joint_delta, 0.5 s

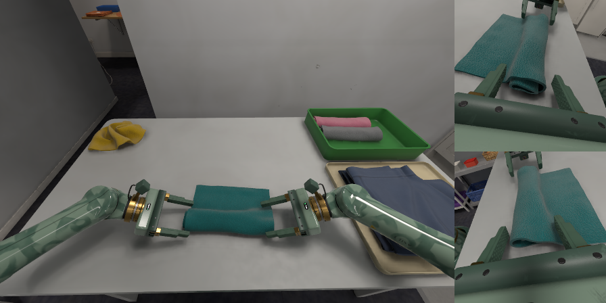R joints 35 53 -50 106 132 -57 115, 413 -115 34, -2 91 -41, 100 2 -1, 78. L joints 33 53 -47 108 129 -56 117, 415 113 35, 1 -91 -41, -100 -1 -1, 78. Torso joints 236. Base. Head 0 45. Camera 192 0 522, 71 0 -71, 0 -100 0

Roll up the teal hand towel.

R492476493483488511487500 L495474492479490506486500 B500500500 E500500
